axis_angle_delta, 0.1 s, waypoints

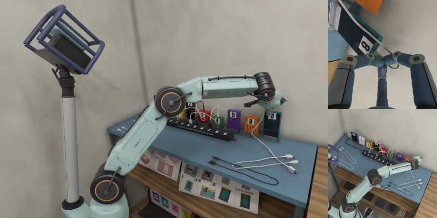R 652 -384 177, 80 -2 -60, 60 -1 80, 1, tips 0 -5 130, 9 5 133, -9 5 133. Base. Camera -294 -567 527, 69 64 -34, 65 -75 -11

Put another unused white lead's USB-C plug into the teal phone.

position: 0.2 0.1 -1.6; rotation: 0.54 0.51 0.68 0.6; gripper: 0.0; thumb: 0.0 0.5 -0.3; index: -1.3 -0.8 -1.1; middle: 1.4 -0.7 -1.0
base: 0.0 0.0 0.0
